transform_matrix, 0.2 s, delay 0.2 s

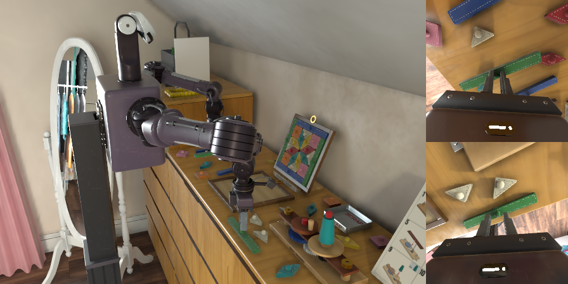R 332 -269 1076, 0 0 -100, -30 -95 0, 28. L 469 339 1097, 0 0 -100, 88 -47 0, 14. Base. Camera -130 -1228 1759, 33 88 -35, 93 -36 -2
right matrix: 0.954 -0.300 -0.001 0.332 -0.300 -0.954 -0.002 -0.269 -0.001 0.003 -1.000 1.076; gripper: 0.028
left matrix: 0.468 0.884 -0.002 0.469 0.884 -0.468 -0.001 0.339 -0.002 -0.001 -1.000 1.097; gripper: 0.014
base: 0.000 0.000 0.000

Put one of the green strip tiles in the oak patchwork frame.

right matrix: 0.954 -0.300 -0.002 0.333 -0.300 -0.954 -0.002 -0.269 -0.002 0.002 -1.000 1.075
left matrix: 0.469 0.883 -0.001 0.484 0.883 -0.469 -0.001 0.236 -0.001 -0.001 -1.000 1.098; gripper: 0.000
